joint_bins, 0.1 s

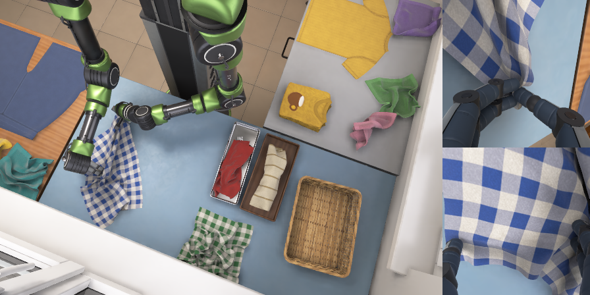R joints -8 6 84 -38 -104 -72, 476 -231 15, 0 0 -100, 24 97 0, 126, tips 0 -77 145, 12 75 146, -12 75 146. L joints -55 -14 100 62 -43 105, 231 -178 48, 0 -47 -88, -14 -87 46, 0, tips 0 6 142, 12 -5 144, -12 -5 144. Torso joints 678. Base. Camera 485 386 1268, -22 -7 -97, -35 94 1

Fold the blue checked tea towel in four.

128 128 128 128 128 128 239 128 134 130 128 124 129 128 123 129 128 128 128 128 128 128 0 128 128 128 128 128 128 128 128 128 128 128 128 128
